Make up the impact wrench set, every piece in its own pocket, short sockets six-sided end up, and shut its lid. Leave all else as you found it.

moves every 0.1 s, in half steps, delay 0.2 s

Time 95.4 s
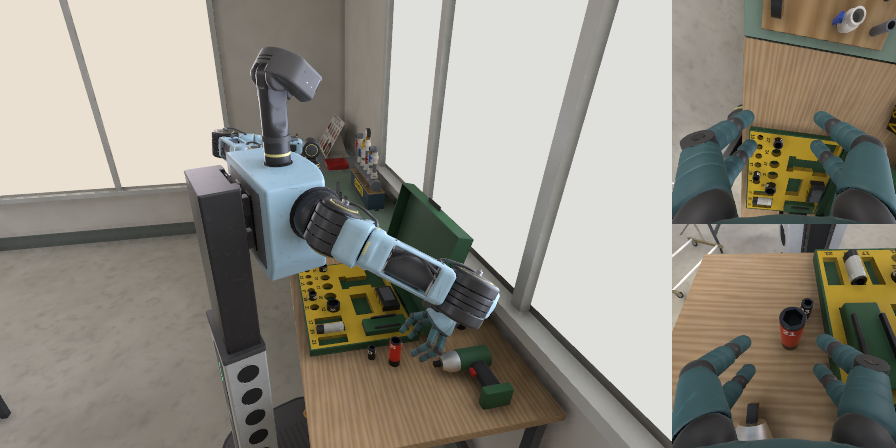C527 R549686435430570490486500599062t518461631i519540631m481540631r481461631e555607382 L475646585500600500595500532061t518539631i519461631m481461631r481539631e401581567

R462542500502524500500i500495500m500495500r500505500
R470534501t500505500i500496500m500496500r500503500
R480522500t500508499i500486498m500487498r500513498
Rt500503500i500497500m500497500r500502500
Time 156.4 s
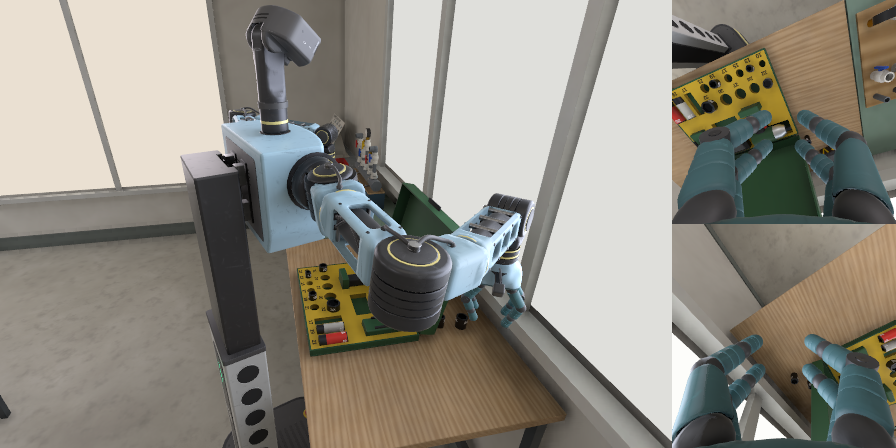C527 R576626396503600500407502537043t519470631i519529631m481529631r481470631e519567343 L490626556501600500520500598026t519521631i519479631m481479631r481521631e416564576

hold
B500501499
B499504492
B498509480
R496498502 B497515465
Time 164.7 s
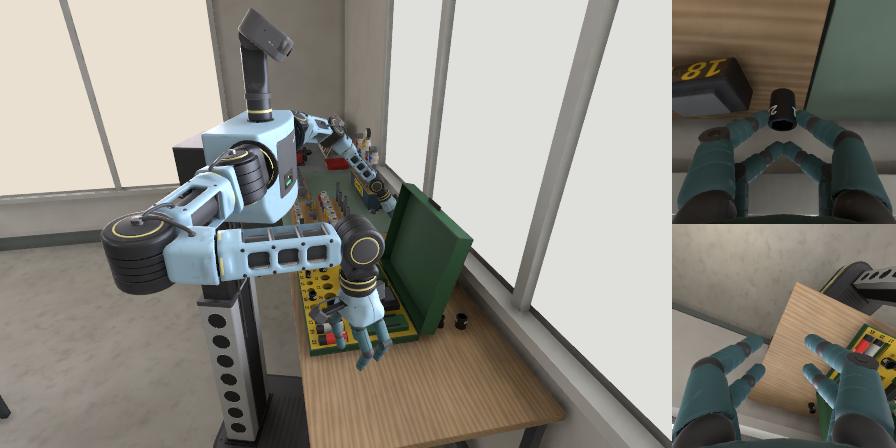C527 R507625372502600499445502583043t519470631i519529631m481529631r481470631e430567360 L569679623552585509482500598023t519518631i519479631m481494627r481505627e487575606

L451410432489472509500
L433436402486460515500
L419458382484448516500
L411474367484442516500
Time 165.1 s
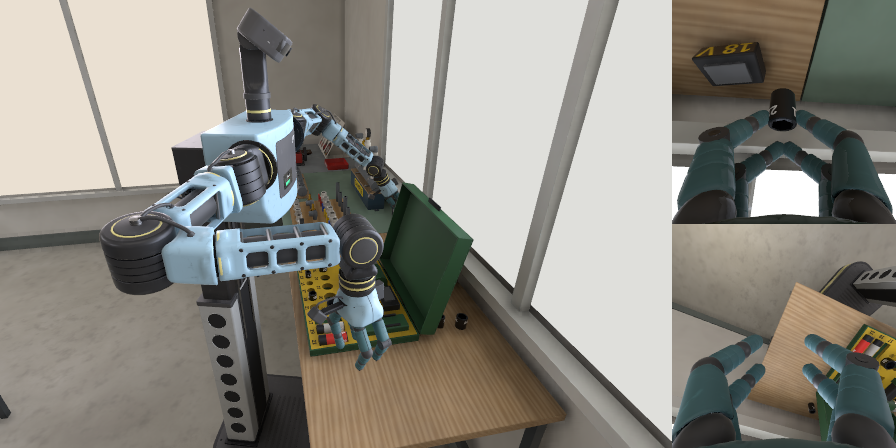C527 R507625372503600499445502583043t519470631i519529631m481529631r481470631e430567360 L563663616548587511473503596023t519518631i519479631m481494627r481505627e475568611

L407488363484438516500
L403496360486436517500
L403500360488436517500
L403502358490436517500
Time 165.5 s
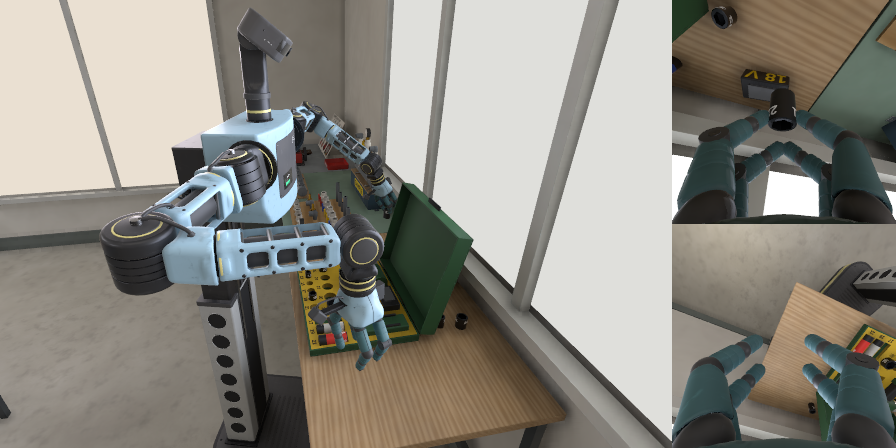C527 R507625372502600499445502583043t519470631i519529631m481529631r481470631e430567360 L550659597536592516446507584023t519518631i519479631m481494627r481505627e471567612

L401502358492434515500
L401502358496434516500
L399502358498434514500e596528467
L399504360500434514500e610534454
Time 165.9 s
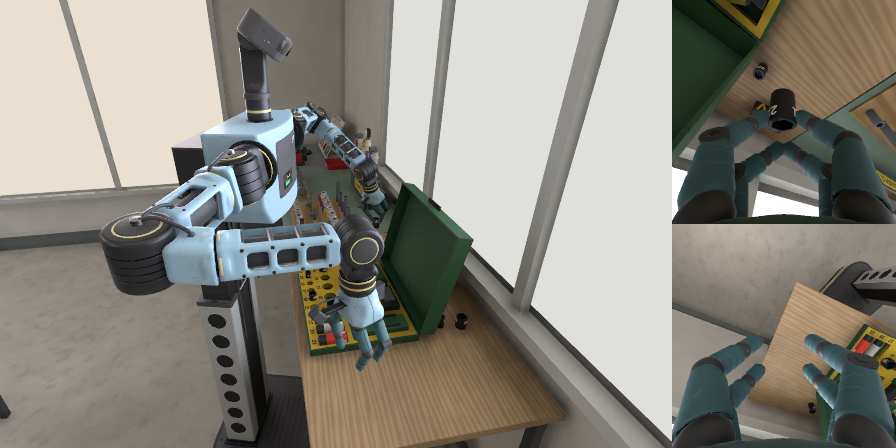C527 R507625372502600499445502583043t519470631i519529631m481529631r481470631e430567360 L536660576522595521420505560023t519518631i519479631m481494627r481505627e478569610

L401504360503434512500e619538441
L401504360505434511500i500525489r500491495
L401504360507434511500
L399504358509434509500e617564389
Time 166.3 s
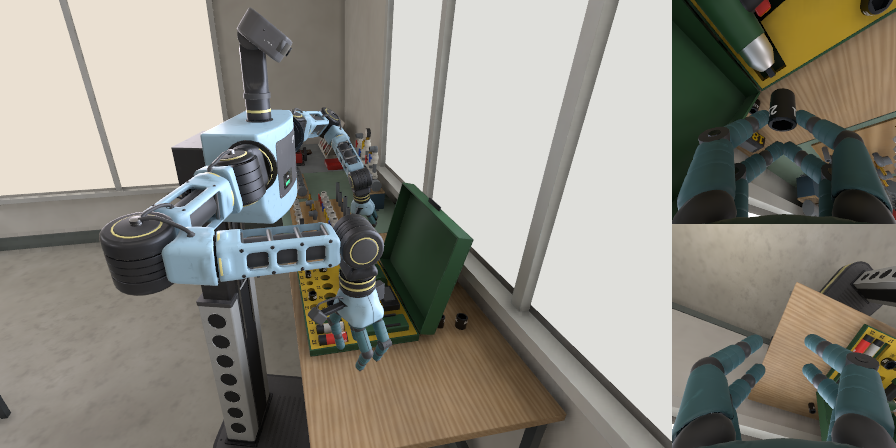C527 R507625372503600499445502583043t519470631i519529631m481529631r481470631e430567360 L521660554508596527404500530023t519518631i519479631m481494627r481505627e495575602

L399504358511434509500e607568373
L398504357515434508500e592574362
L399502358517434508500e569582355
L398504357519436506500e547586348
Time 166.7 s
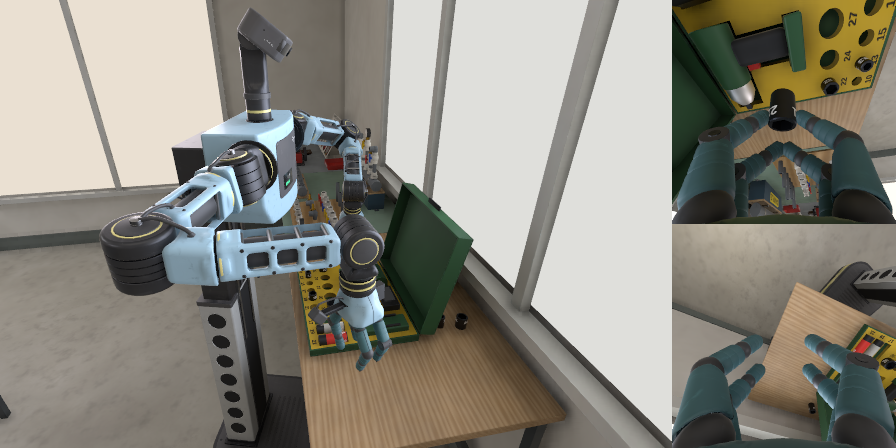C527 R507625372503600499445502583043t519470631i519529631m481529631r481470631e430567360 L506661533494595532400495495023t519518631i519479631m481494627r481505626e512585585

L398504357519436506500e525586348
L399510360522438504500e507584348
L403518364522440504500e489578354
L415530382522448502500
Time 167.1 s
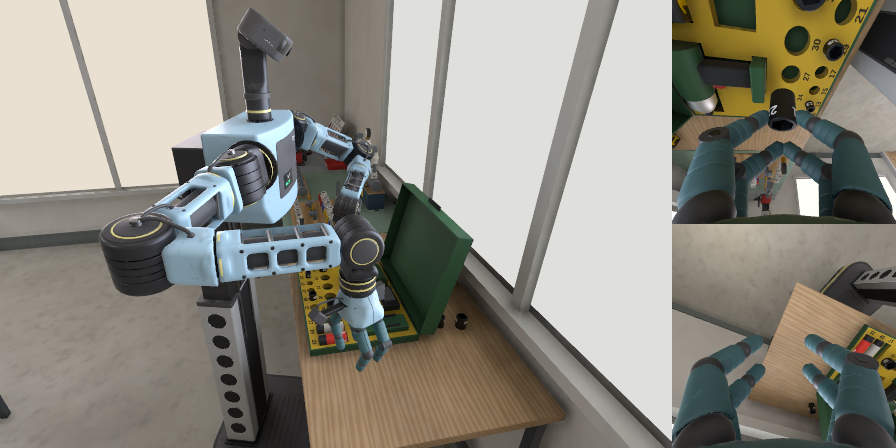C527 R507625372503600499445502583043t519470631i519529631m481529631r481470631e430567360 L491662512479590537408494462023t519518631i519479631m481494627r481505626e518598562

L432546406518458502500
L454570440
L473592469504486500500
L487598488
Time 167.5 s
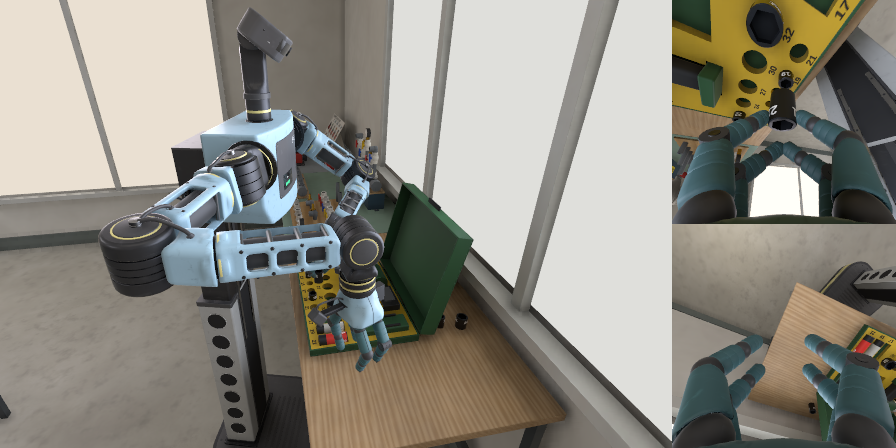C527 R507625372503600499445502583043t519470631i519529631m481529631r481470631e430567360 L479667494467585541421499438023t519518631i519479631m481494627r481505626e514607544

L494590499
L498564502
hold
hold
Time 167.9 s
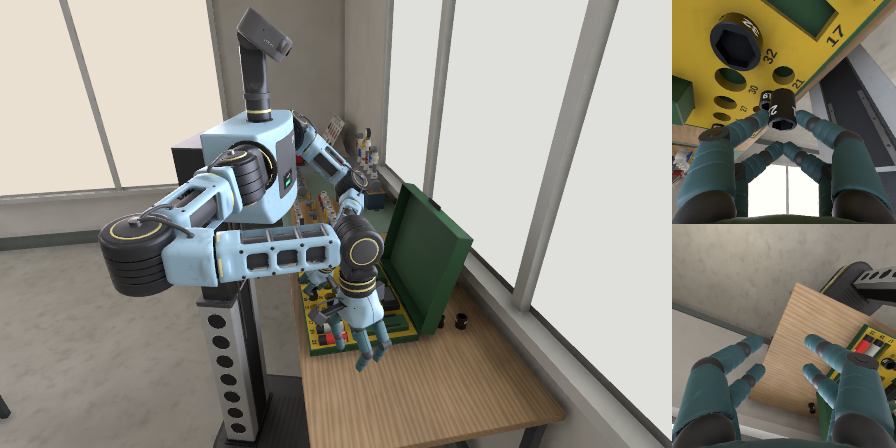C527 R507625372503600499445502583043t519470631i519529631m481529631r481470631e430567360 L477681491465584541424500435023t519518631i519479631m481494627r481505626e510612540

hold
hold
hold
hold
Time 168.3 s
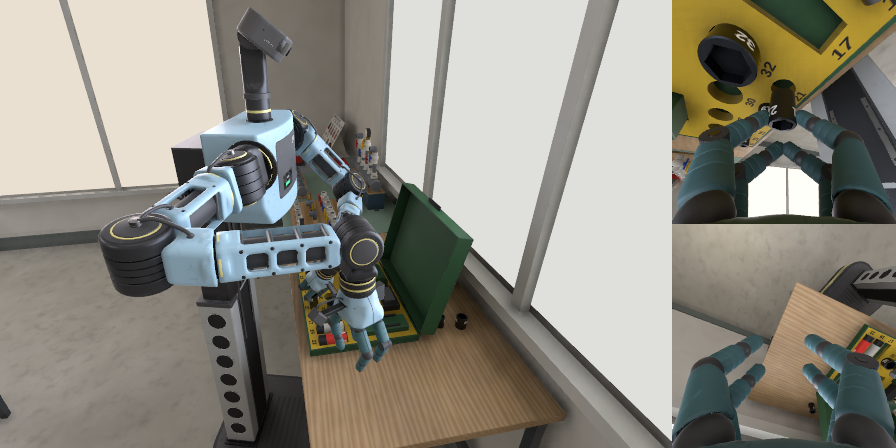C527 R507625372503600499445502583043t519470631i519529631m481529631r481470631e430567360 L477684491465585540424500435023t519518631i519479631m481494627r481505626e509613540

hold
hold
L498500504
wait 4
L500500500
L502502498502498502500
L502506496504498504500
